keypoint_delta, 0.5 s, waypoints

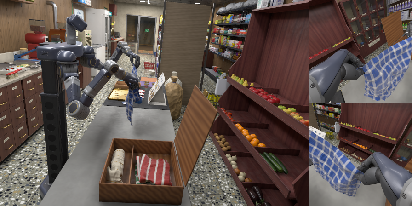R -121 371 1347, 1 84 54, 93 -21 31, 0, tips 15 38 125, 24 48 125, 5 47 125, -12 47 122, -28 89 109. L -132 310 1715, 14 89 -44, -90 30 33, 0, tips 15 -43 124, 24 -51 126, 3 -48 126, -12 -47 122, -28 -49 109. Base. Camera 745, 3 33 94, 100 -8 0

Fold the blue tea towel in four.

R487472498520515474528511475t502521492i496488495m499495498r500501500l500501500 L502525504503498495505499500t502481492i496513494m501507496r500500500l500500500 B500500500
